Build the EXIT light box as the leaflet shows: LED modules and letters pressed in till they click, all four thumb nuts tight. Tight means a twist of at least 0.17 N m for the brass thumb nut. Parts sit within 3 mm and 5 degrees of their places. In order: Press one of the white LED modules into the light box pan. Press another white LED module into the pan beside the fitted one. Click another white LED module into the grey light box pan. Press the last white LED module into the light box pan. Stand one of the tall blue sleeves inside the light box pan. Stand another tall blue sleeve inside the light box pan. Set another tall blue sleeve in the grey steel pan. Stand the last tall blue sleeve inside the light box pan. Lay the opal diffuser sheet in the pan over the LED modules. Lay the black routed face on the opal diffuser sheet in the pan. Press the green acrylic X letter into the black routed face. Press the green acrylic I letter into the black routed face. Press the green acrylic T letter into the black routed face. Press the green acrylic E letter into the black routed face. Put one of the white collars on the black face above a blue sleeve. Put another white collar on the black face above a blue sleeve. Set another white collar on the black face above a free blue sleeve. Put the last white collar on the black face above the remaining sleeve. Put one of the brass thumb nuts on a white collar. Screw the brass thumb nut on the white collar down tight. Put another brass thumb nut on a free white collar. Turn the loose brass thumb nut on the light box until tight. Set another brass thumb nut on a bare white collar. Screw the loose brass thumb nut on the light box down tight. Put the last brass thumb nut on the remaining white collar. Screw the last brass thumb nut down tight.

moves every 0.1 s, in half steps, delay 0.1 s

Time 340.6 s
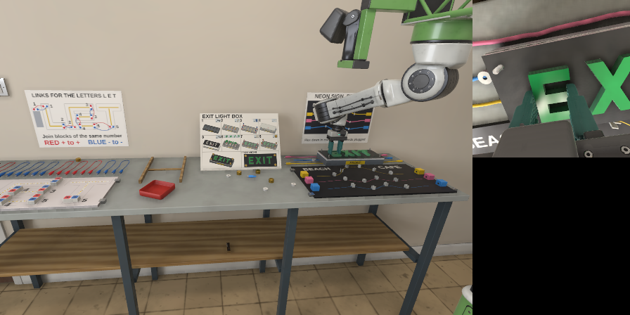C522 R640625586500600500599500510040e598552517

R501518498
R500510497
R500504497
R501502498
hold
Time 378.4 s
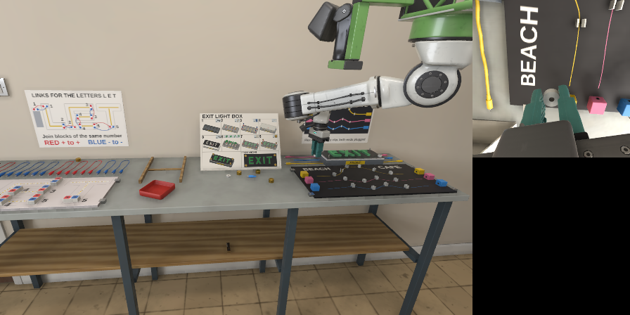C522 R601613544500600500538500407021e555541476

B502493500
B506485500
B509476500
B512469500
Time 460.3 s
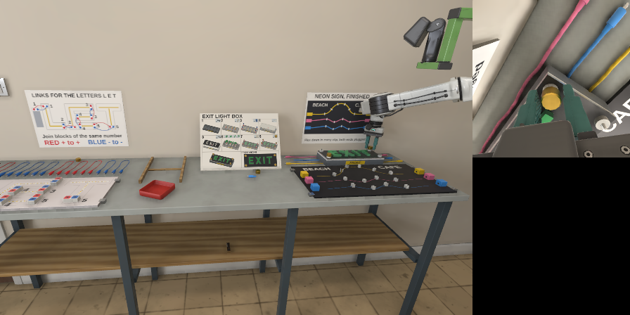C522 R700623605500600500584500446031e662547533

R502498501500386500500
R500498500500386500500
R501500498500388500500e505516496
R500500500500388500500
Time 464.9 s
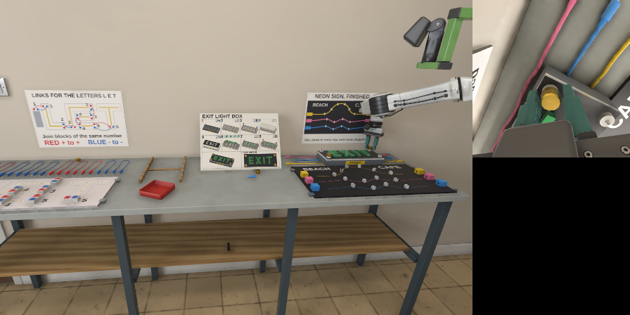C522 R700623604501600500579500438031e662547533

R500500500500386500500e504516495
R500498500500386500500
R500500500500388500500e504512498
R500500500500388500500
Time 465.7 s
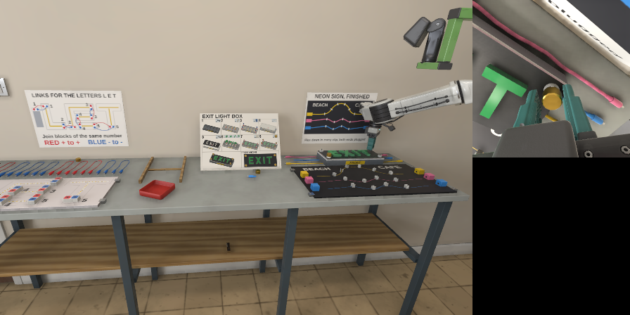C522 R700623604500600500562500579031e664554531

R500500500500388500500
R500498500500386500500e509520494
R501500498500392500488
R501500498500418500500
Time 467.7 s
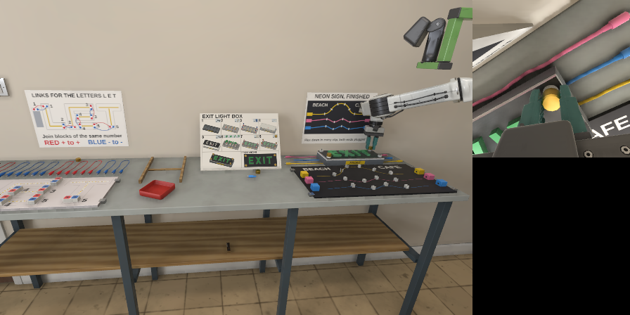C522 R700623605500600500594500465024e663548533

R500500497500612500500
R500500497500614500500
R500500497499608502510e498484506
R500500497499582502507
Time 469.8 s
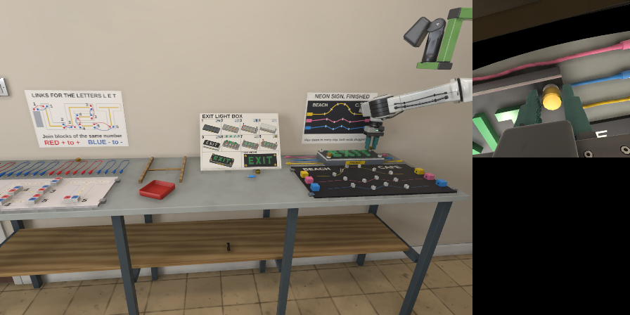C522 R700623605500600500599500517031e663550532

R500498500500388500500
R500498500500388500500
R500500500500386500500e506518495
R500500500500386500500
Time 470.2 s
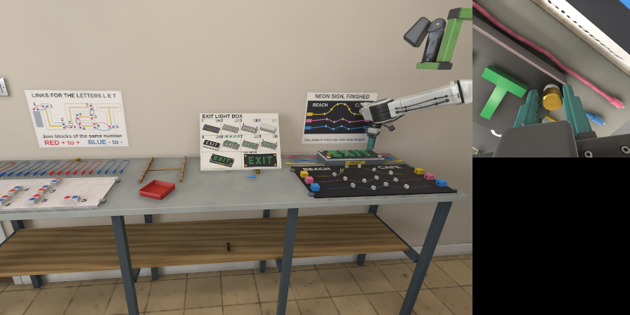C522 R700623605500600500554500584031e664554531

R500500500500388500500
R501500498500388500500e507520493
R501500498500392500489
R500498500500418500500
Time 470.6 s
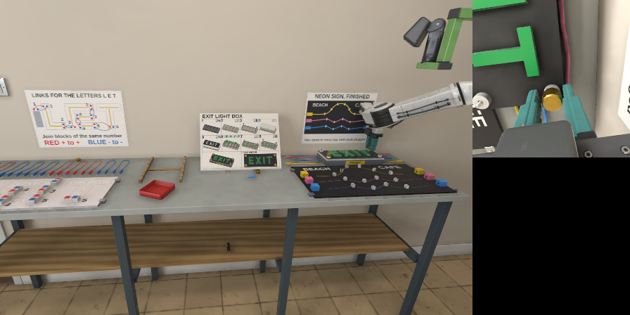C522 R700623605500600500473500596031e666558529

R500500500500456500500
R500500500500522500500e496490502
R501500498500580500500
R500500497500608500500
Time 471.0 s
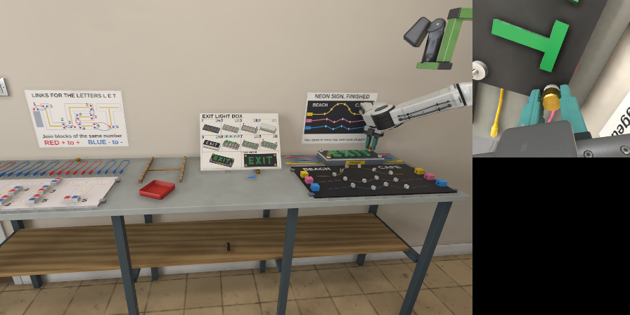C522 R700623605500600500446500584024e667560529

R500500497500614500500e490478507
R501500498500614500500
R501500498502614501500
R501500498502614501500e493478507
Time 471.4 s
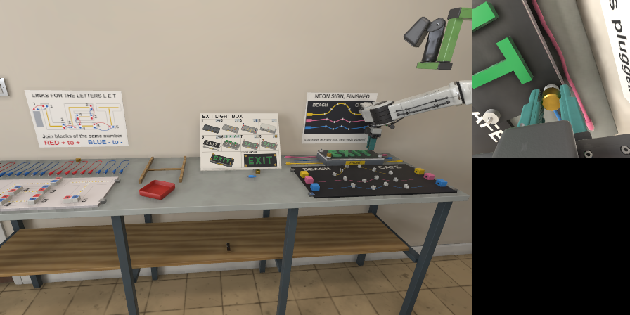C522 R700623605500600500524500597024e665556530

R501500498500614500500
R500500497500614500500
R500500497500614500500e494480508
R500500497499612502500
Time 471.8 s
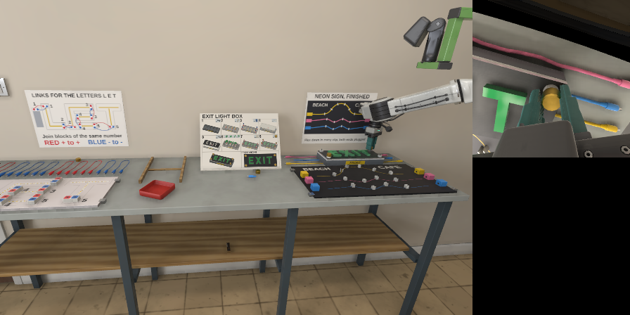C522 R700623605500600501589499547024e663552531

R501500498499612502500
R501500498499614502500e498484506
R501500498500614500500
R500500497500614500500e496484505
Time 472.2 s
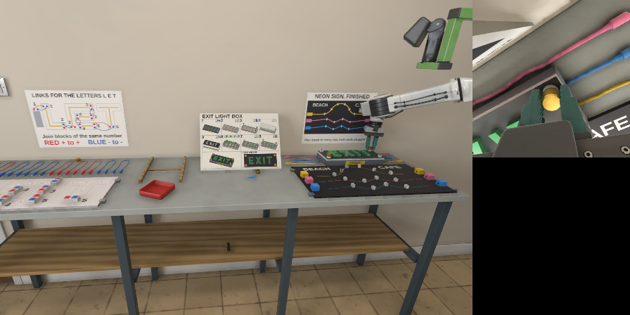C522 R700623605500600500594500466024e663548533

R500500497500614500500
R500500497500612500500e498484506
R500500497500608500510
R500500497500582500507
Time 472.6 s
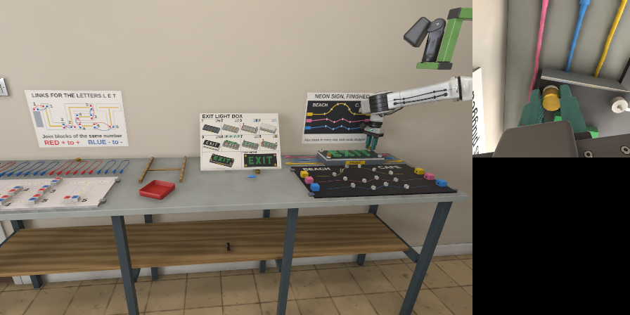C522 R700623605501600500537500407024e662545534

R500500497500544500500
R500500500502478501500
R499500502502420501500e500504500
R500500500500392500500
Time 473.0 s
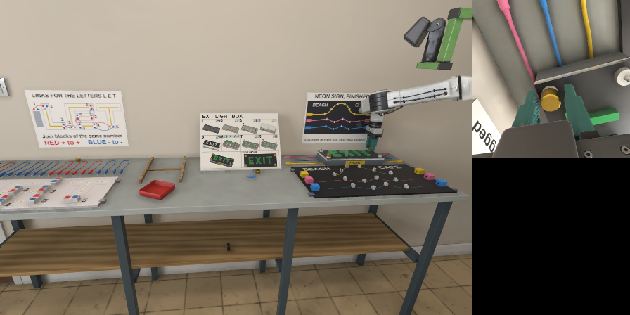C522 R700623604500600500509500400031e662545534

R500498500500386500500
R500498500500386500500e502510497
R500500500500388500500
R502498501500388500500
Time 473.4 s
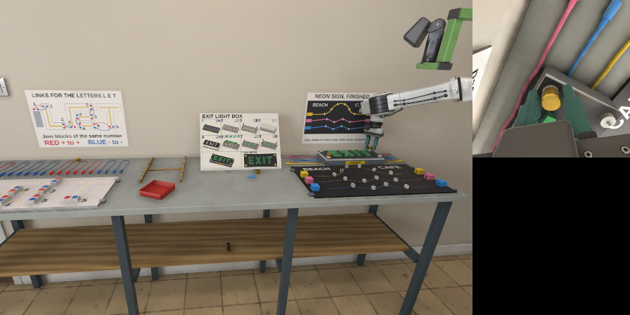C522 R700623604500600500579500438031e662547533

R501500498500386500500e504514495
R501498498500386500500
R500500500500388500500
R500500500500388500500e504516495
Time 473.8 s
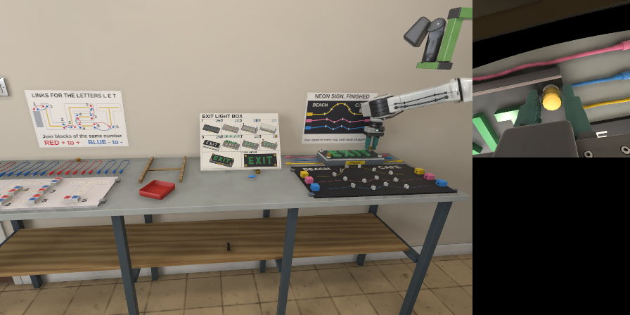C522 R700623605500600500599500517031e663550532

R500500500500386500500
R500498500500386500500e504514495
R501500498500388500500
R500498500500388500500
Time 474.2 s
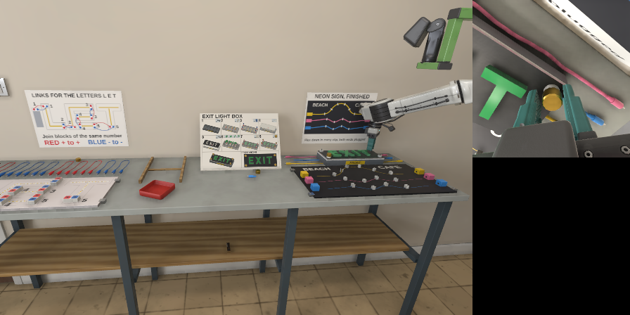C522 R700624604500600500562500579031e664554531

R500500500500386500500e507520493
R500500500500386500500
R501500498500392500488
R500500500500418500500e506514495
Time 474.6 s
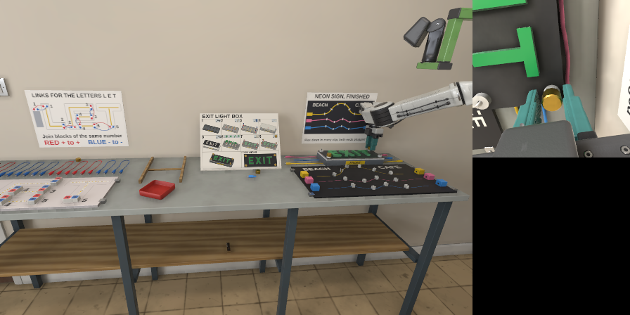C522 R700623604500600500473500596031e666558530

R500500500500448500500
R500498500502476501500
hold
R500498500500500500500
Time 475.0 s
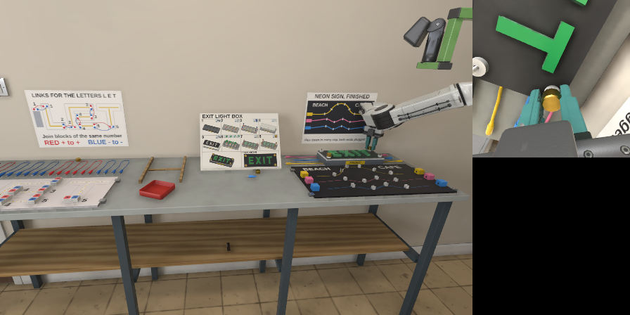C522 R700624605500600500435500576025e667560529

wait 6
R502498501
hold
hold
R502498501500546500500
R502498501500592500500e491480506
R502498501500612500500
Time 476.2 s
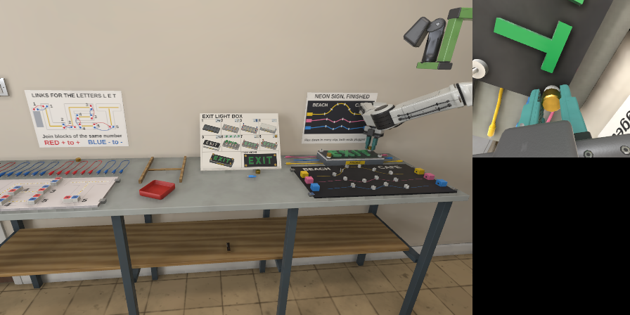C522 R700624605500600500445500583024e667560529

R500498500500614500500e490476507
R503498500500614500500
R501498498500614500500
R503498500500614500500e493478507
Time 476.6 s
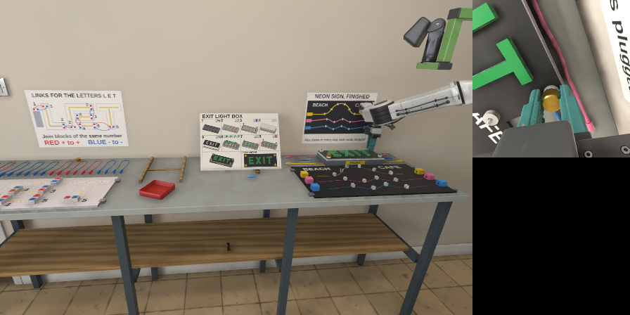C522 R700624605500600500524500597024e665555530

R501498498500614500500
R501498498500614500500
R501498498500614500500e495480506
R501498498500612500500
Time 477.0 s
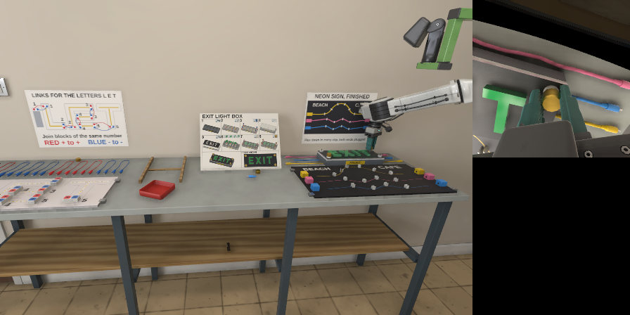C522 R700624605500600500589500547024e663552532

R501498498500612500500
R501498498500614500500e497482508
R500498497500614500500
R500498497500614500500
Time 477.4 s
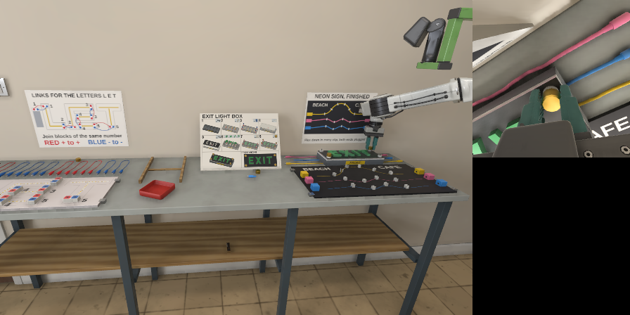C522 R700624605500600500597500476024e663548533

R500498497500612500500e496484505
R500498497500612500500
R500498497500608500510
R498498499500582500507
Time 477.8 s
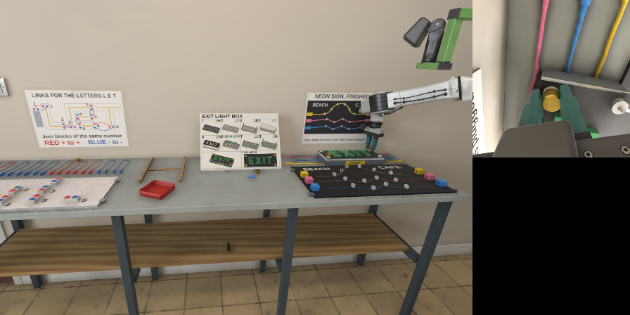C522 R700624605501600500537500407024e662545534

R498498499500544500500e499490504
R498498499500478500500
R498498499500420500500
R500498500500392500500e501510496
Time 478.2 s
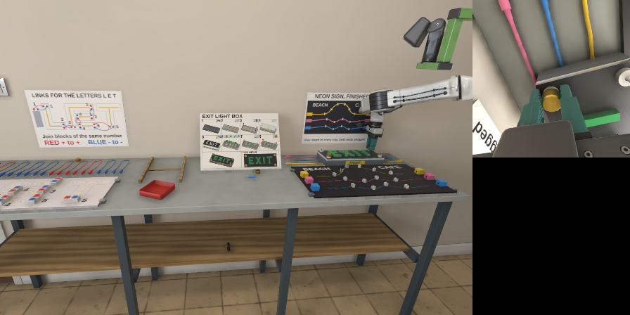C522 R700624605501600500509500400030e662544534

R500500500499388502500
R500500500499386502500
R501500498500386500500e500514493
R500498500500386500500
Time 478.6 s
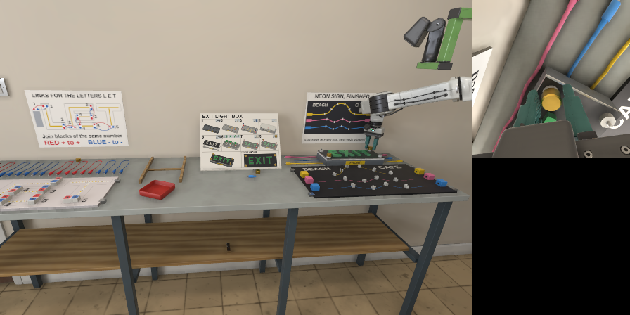C522 R700624605500600500578500438031e663547533

R500500500500388500500
R500500500500388500500e504514495
R500500500500386500500
R500500500500386500500
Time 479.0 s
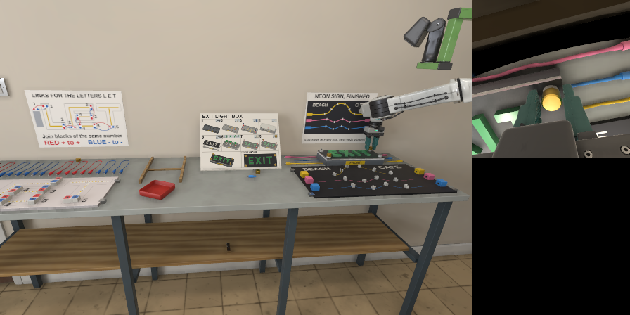C522 R700624605500600500599500517031e663550532

R501500498500388500500e504516495
R501498498500388500500
R500498500500386500500
R500498500500386500500e506516495
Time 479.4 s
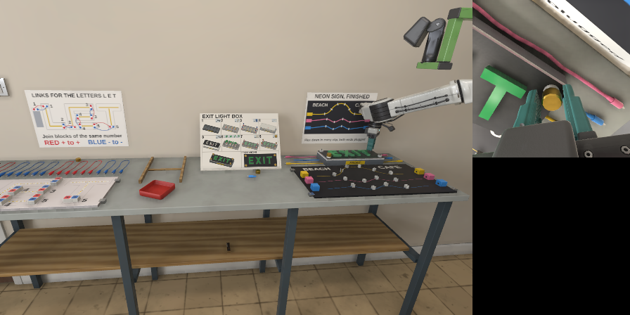C522 R700624605500600500562500578031e664554531

R500500500500388500500
R500500500500388500500
R501500498500392500485e508520496
R500498500500418500500
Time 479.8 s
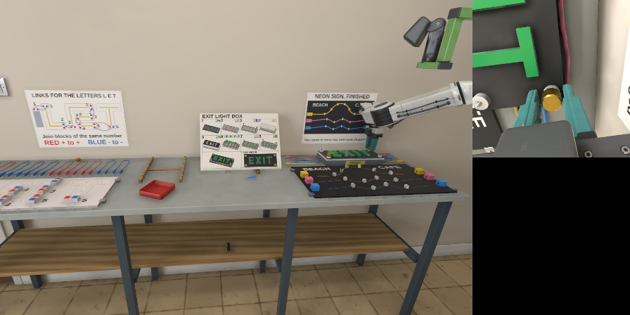C522 R700624605500600500473500596031e666558529

R500498500500456500500
R500500500500522500500
R502500501500580500500e493480507
R500500500500608500500
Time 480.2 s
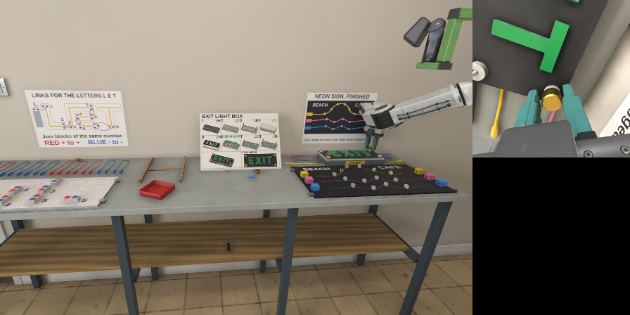C522 R700624605500600500446500584027e666560529

R500500500500614500500
R500500500500614500500e493478507
R501500498502612501500
R501500498502612501500
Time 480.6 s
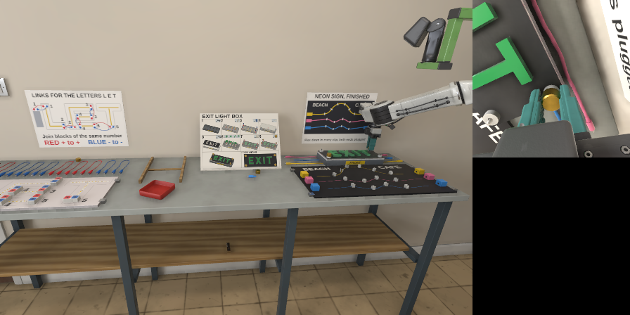C522 R700624605500600500525500597024e665555531

R501500498500614500500e494482505
R501500498500614500500
R501500498500614500500e495480506
R501500498500614500500
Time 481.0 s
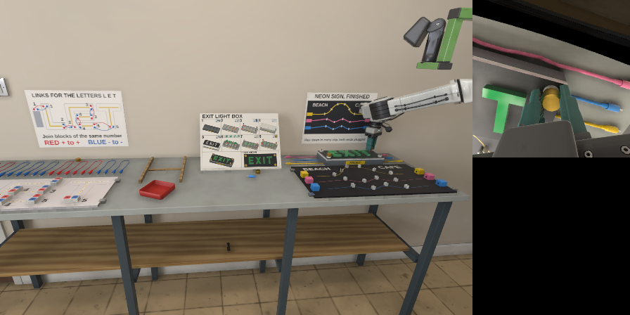C522 R700624605500600500588500547024e663551532

R501500498500612500500
R501500498500612500500e497482508
R501500498500614500500
R501500498500614500500
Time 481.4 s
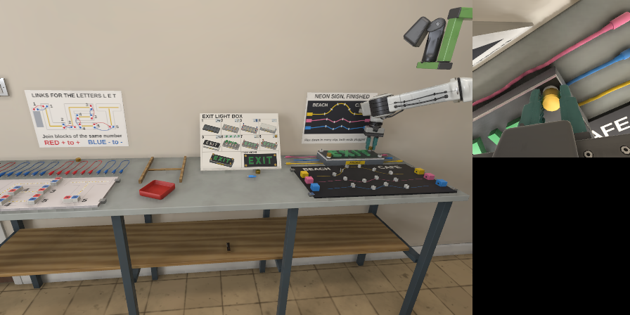C522 R700624605500600500594500466024e663548533

R501500498500614500500e498486506
R501500498500614500500
R498500499500608500510
R498500499500582500507
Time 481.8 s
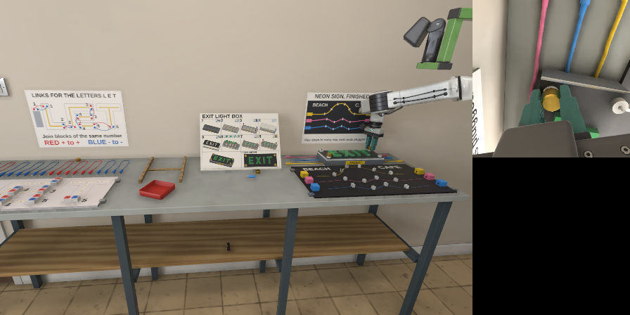C522 R700624605501600500537500407024e662545534

R500500500500552500500e501490506
R501500498500524500500
R500498500
hold
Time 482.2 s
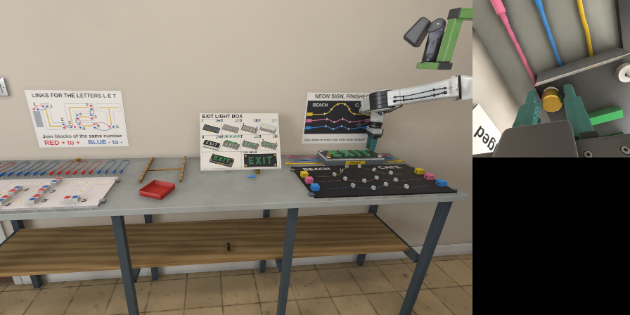C522 R700624605501600500495500400033e662543535

hold
hold
hold
R500500500500454500500
R500500500500408500500
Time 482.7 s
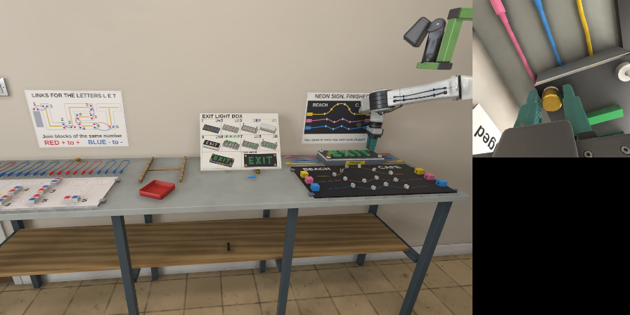C522 R700624605501600500495500400031e662543535

R500498500500388500500e501510496
R500498500499388502500
R501500498499388502500
R501500498500386500500e501514496
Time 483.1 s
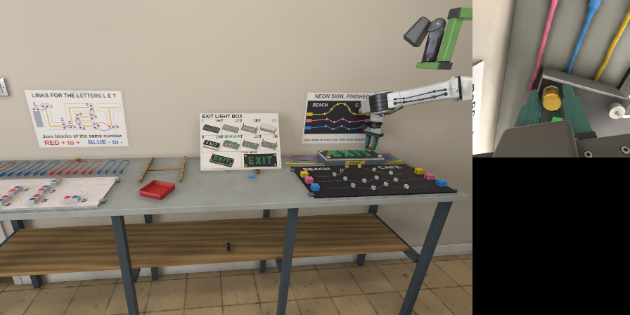C522 R700624605500600500556500417031e662546534

R500498500500386500500
R500498500500386500500
R500500500500388500500e504514495
R500500500500388500500
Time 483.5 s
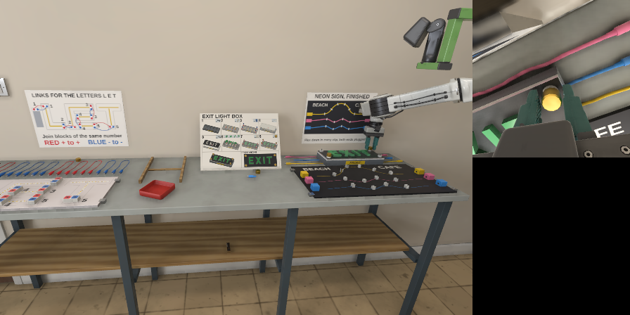C522 R700624605500600500600500496031e663549532

R500500500500386500500e504514495
R501500498500386500500
R500498500500388500500
R501500498500388500500e506518495
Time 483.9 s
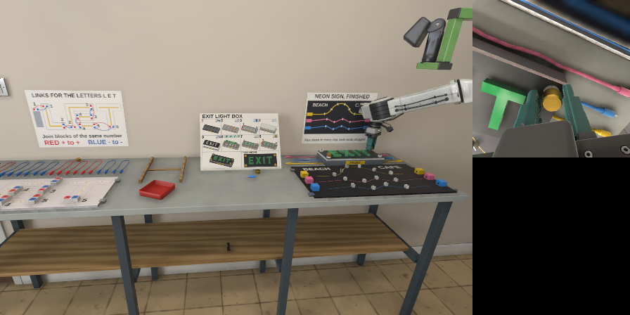C522 R700624605500600500570500572031e664552531

R500500500500386500500
R500500500500392500485e506516495
R500498500500418500500
R500498500500456500500
